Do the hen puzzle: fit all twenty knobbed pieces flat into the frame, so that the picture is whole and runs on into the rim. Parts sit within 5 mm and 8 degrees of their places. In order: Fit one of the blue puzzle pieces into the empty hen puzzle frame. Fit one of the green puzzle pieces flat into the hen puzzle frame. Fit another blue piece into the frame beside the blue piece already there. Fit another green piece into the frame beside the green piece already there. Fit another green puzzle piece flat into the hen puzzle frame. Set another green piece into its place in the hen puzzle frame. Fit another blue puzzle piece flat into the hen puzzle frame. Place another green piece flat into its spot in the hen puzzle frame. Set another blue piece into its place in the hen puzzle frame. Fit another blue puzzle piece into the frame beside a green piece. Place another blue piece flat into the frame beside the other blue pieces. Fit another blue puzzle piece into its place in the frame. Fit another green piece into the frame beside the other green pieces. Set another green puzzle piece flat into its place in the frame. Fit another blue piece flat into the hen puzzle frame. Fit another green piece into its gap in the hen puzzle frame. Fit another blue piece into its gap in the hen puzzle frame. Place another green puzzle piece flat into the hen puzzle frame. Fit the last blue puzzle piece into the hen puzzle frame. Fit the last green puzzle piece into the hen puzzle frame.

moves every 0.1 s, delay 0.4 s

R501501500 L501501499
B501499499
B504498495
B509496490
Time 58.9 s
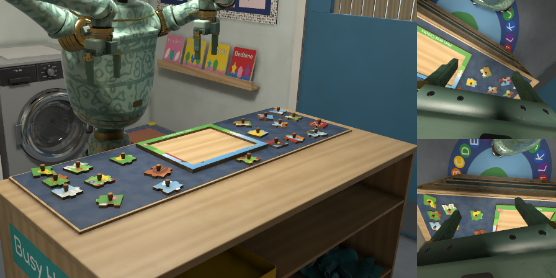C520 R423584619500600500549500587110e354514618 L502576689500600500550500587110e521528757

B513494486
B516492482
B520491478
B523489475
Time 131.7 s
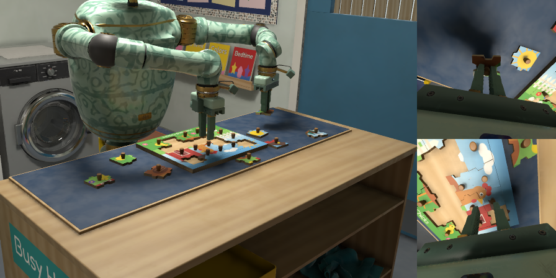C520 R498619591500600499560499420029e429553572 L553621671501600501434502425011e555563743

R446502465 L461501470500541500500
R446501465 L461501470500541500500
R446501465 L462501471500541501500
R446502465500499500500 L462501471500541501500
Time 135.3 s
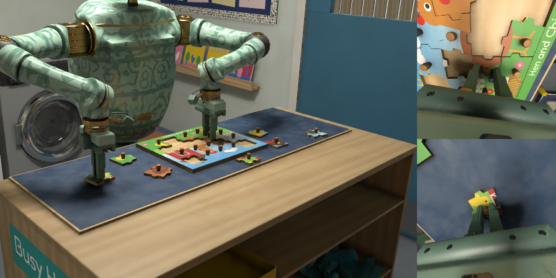C520 R433630544500600500563500422012e368556567 L506633631500600500443500582028e547565688

R535498544500503500500 L507479503
R538501548500503500500e533497491 L518481508
R540501550501503500500e540496492 L530486514
R540501550501504500500 L544493519500499500500
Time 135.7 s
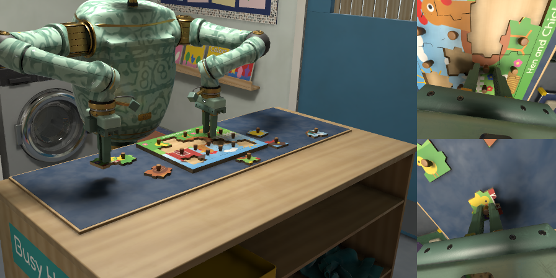C520 R440620552500600499561499420012e371553566 L506629631500600500443500582028e548561689

R540501550501504499500 L554499523
R538502549500503499500 L557502525
R537502547500503499500 L557502525500500500500
R531506540501503499500 L548505521
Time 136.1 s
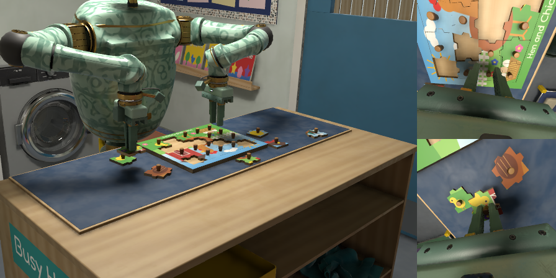C520 R455619573499600499557500418012e388552563 L516621635500600500443500582028e553556700

R524512531501502500500 L537508516
R515516518 L522512510
R507517509500501499500 L511514505
R502514503 L504512502
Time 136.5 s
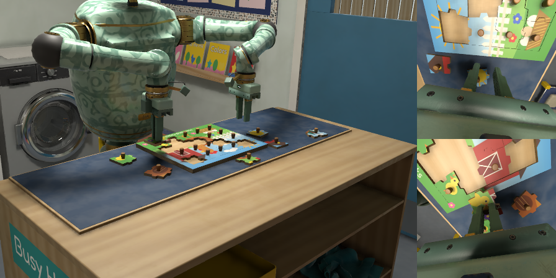C520 R470620594500600499552499415012e408554565 L540621647500600500442500582028e557555718

R499511501 L500508500500499500500
L499505500
R499503500
hold
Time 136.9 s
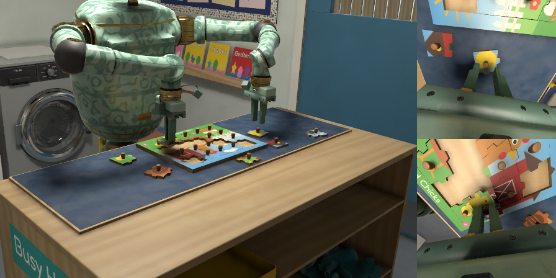C520 R476626602500600499551499414012e415558566 L549626651500600500442500582028e557557721

hold
R500502500 L500505500
R500503500 L500511500
R499504500500499500500 L500514500
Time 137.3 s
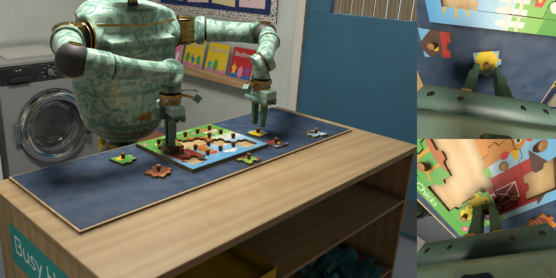C520 R476628602500600499551499414012e415559566 L549628651500600500442500581028e557558721

R499505500 L500513500
R499505500500500500500 L499510500
R499505501500501500500 L499507500500500500471
R499505501
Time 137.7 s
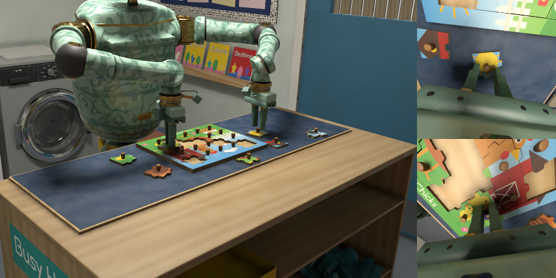C520 R476629601500600499551499414012e415559566 L549631651500600501442499581028e557560721

R500504501
R500503500
hold
hold
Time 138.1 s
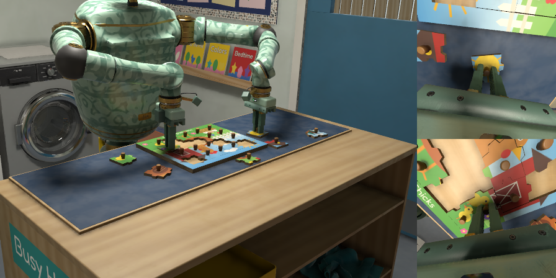C520 R475631601500600499551499414012e415560566 L549634651500600501441499581011e557561720

R500501500500500500517 L500494501
L500487501
R500500500 L499479499500499500500
R499498501 L497475497500496500500
R499494501 L495477492500489500500
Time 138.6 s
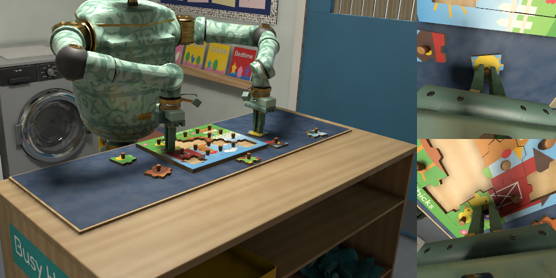C520 R476631601500600499551500414012e415561567 L549634651500600501442499581011e557561720

R499489500 L493484487500482500500
R498483499 L491492482500475500500
R494479497500498500500 L489498477500470500500
R485481493500495500500 L487501475500467500500
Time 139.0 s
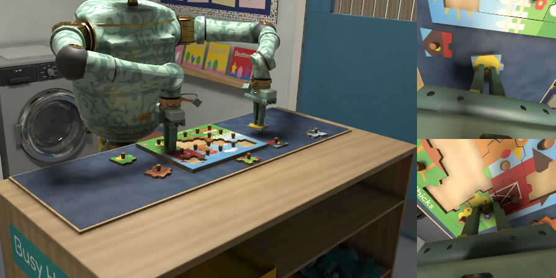C520 R476631602500600499551500414029e414560566 L548624650500600500438500578011e557556720

R476486488500492500500 L487501474500465500500
R465493482500488500500 L487501474499465500500
R457498478500485501500 L487501474499465500500
R454501476500485501500 L486501475500466500500
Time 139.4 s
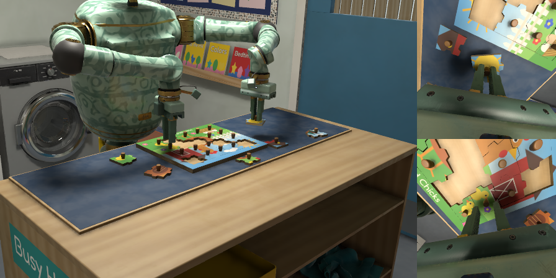C520 R474624601500600499552499414029e413556566 L545621642500600501416499554011e556557713

R455502477500485501500 L487502476500467499500
R461506481500487500500 L490506479500472499500
R470509485499490500500 L493511485500479500500
R481513491499493501500 L495515491499487500500
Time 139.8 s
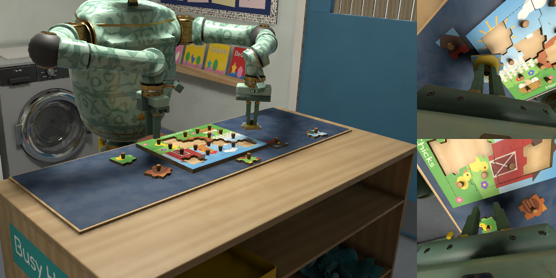C520 R458620592500600499567499426029e390552563 L539621629499600500400499497011e552560699

R491514496 L498517496499493500500
R496512499500499501500 L499515499
R499508499 L500510500
R499505500 L500506500
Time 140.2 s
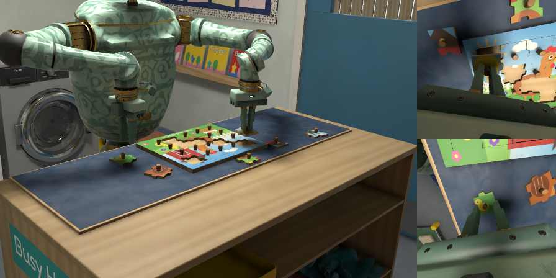C520 R445621584501600499578499438029e376552565 L536623622500600501407500463011e549563692

hold
hold
hold
R500506500 L500501501
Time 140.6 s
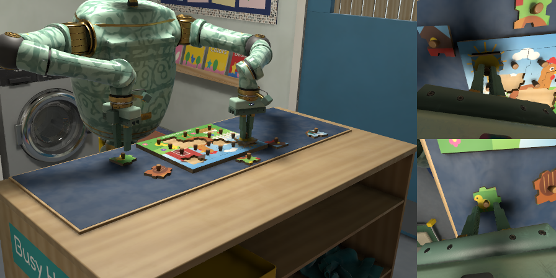C520 R442626582500600499580500441029e375554565 L535629620500600500410500457011e548567691

R500511501 L500502501
R500514501 L500504500
R500513500 L500505500
R499510500 L500506500
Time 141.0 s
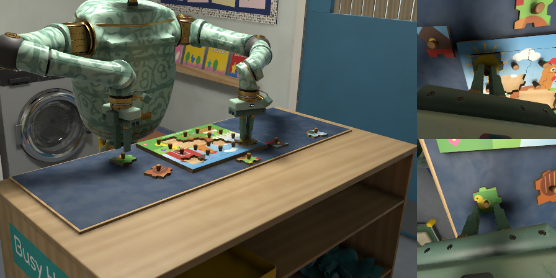C520 R442627582499600499580500441029e375555565 L535630620500600500410500457011e548567691

R500507500500500500471 L500506501
L500505501
L500504501
hold
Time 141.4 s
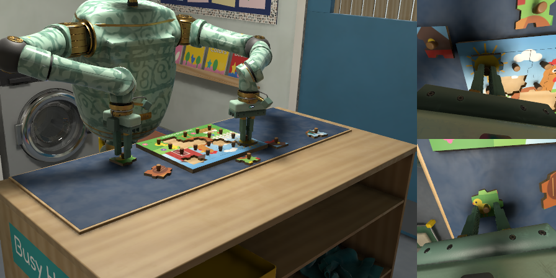C520 R442632582499600499580500441029e376557565 L536631620500600500410500457011e548568691

hold
R500495501 L500501500500500500517
R500487501
R501479501500501500500 L499500500
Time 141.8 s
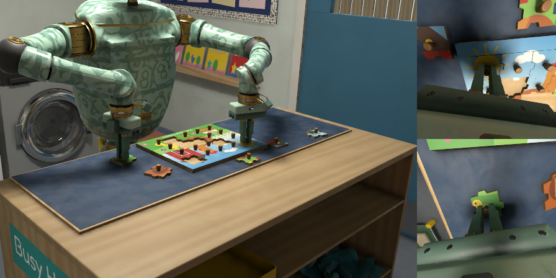C520 R442633582499600499580500441011e376557565 L536633620500600500409500457011e548569691

R502475503500504500500 L499498501
R506477508500509500500 L500493501
R511483513500515500500e513491497 L500489501
R517492517500522500500e521495495 L502484501
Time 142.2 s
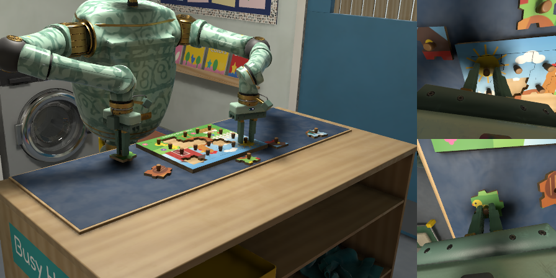C520 R443627583499600499580500440011e375555565 L536633620500600500410500457028e548569691

R520498521500528500500 L507480503
R521501524500530500500 L517481509500501500500
R522501525500530500500 L528486515
R522501524500531500500 L542493521500502500500
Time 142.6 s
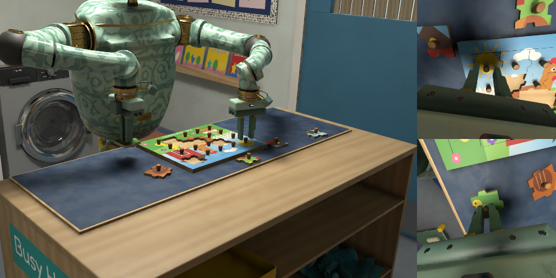C520 R447620588499600499565500424011e380552564 L536628621500600500410500457028e549566691

R523501524500531499500 L551498525500503500500
R522501524500531499500 L555501528500503500500
R522501524500531500500 L557501529500503499500
R522501525501532500500 L558500528500504499500
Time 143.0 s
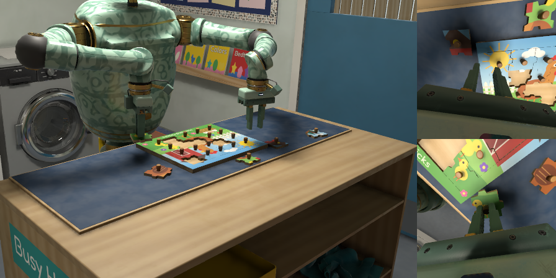C520 R456620598498600499525499403011e395554563 L548621627500600500409500459028e552561699

R522501524500532499500 L557500528
R521502524500530499500 L556501528500503500500
R520503523500529500500 L554502527500503499500
R517506519500525500500 L545505522500503499500
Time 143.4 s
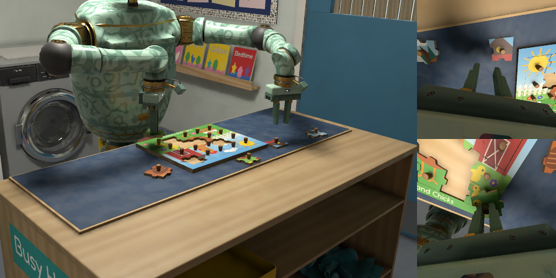C520 R465620609499600500478499402011e409559565 L572621640500600500407500464028e556560710

R513511514500519499500 L535508517
R507516509500512500500 L521512510501501499500
R503517504500506500500 L510514505501501499500
R501514502 L503512501
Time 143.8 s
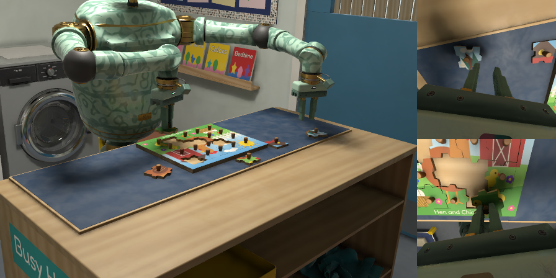C520 R474621619499600500440499420011e422564569 L594622652500600500405500468028e556559713

R500510501 L500508500
R500506500 L499505500
R500503500
hold
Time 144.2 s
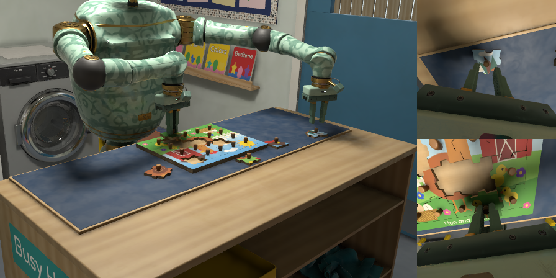C520 R476627621499600500431499428011e424569571 L600627655500600501405500469028e556562711

hold
R499502500 L500505500
R499503500 L500511500
R499504500 L500514500
R499505501 L499513500
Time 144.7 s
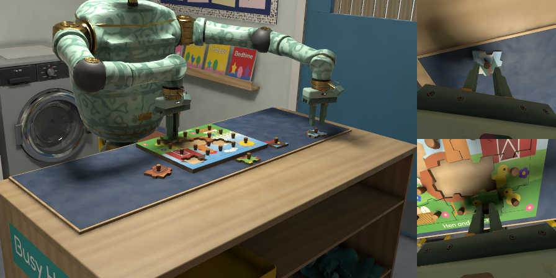C520 R476628621499600500431500428011e424570571 L600628655500600501405500469028e556562711

R499505501 L499510500
R500505501 L499507500500500500472
R500505501
R499505501
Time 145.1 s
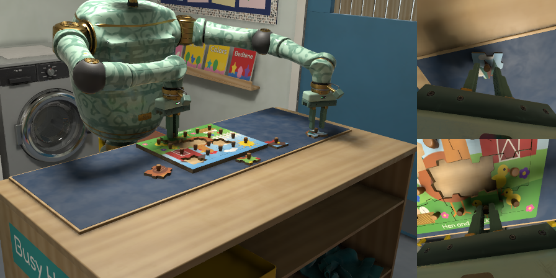C520 R476629621499600500431500428011e424570571 L600631655500600501405500469028e555564710

R499503500 L500501501
hold
hold
hold
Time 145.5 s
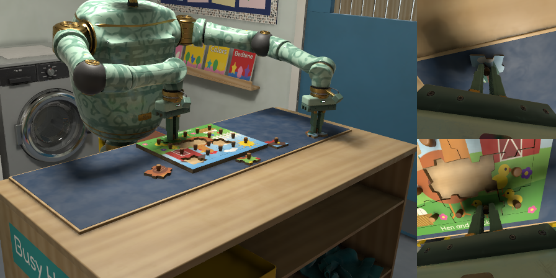C520 R476631621499600500431500428011e424572571 L600634655500600501405500469012e555566710

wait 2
R500501500500500500517 L500494500
L499486500
L496478499
R500498501 L492474498
R499493501 L481477494500499500500
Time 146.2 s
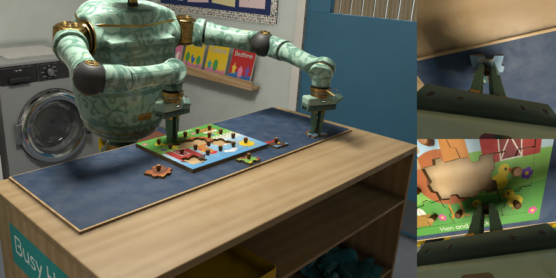C520 R476631621499600500431500428011e424572571 L600634655500600501405500469011e555566710

R499488500 L468484489500497500500
R499483497 L454492484500497500500
R499479492 L444498480500496501500
R497481481 L438500478500496501500
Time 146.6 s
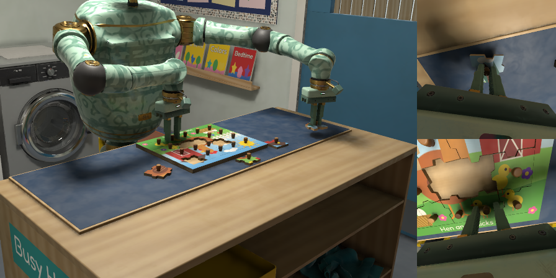C520 R476631621499600500431500428028e424572571 L599626654500600501405501469011e556561712

R495486468 L436501477500496501500
R494493454 L435501477500495501500
R493499444 L435502477500495501500e494509478
R491501439 L436502477500496500500
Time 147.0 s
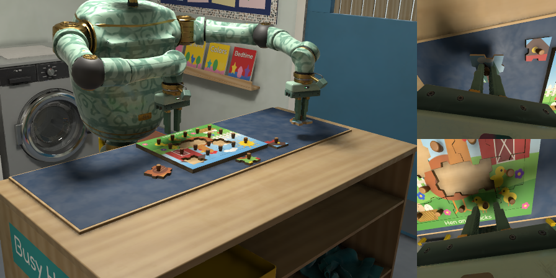C520 R476623620499600500431500428028e423567570 L581621647501600501406501465011e557559715

R491501437 L436502477500496500500
R491502437 L437502478500496501500
R492502440499500499500 L440502479500496501500
R493505450 L450506482499497500500
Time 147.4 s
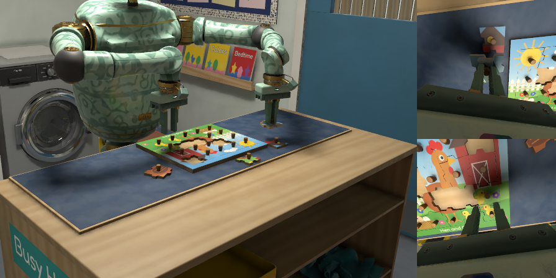C520 R474619598499600501431500428028e408561565 L551621635501600501410501457011e554561705

R494509462 L461511487499497500500
R497513477 L476516493500498501500
R499514489 L489517496
R500512497 L496515499
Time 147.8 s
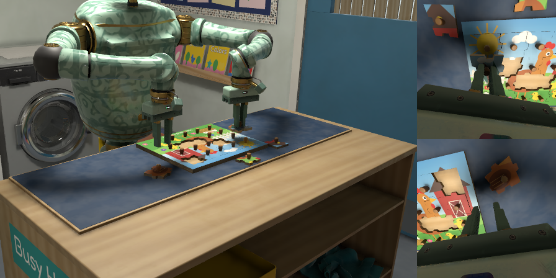C520 R471620572500600501431501428028e399560563 L525621624501600501412501452011e548564690

R500509500 L499510500
L500506501
R500502500
hold
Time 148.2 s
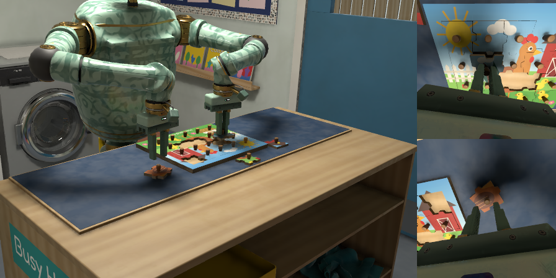C520 R471625562500600501431500428028e399562564 L516628621500600501413501450011e545568686

hold
R500506501 L500501500
R500511501 L500502500
R499513501 L499504500
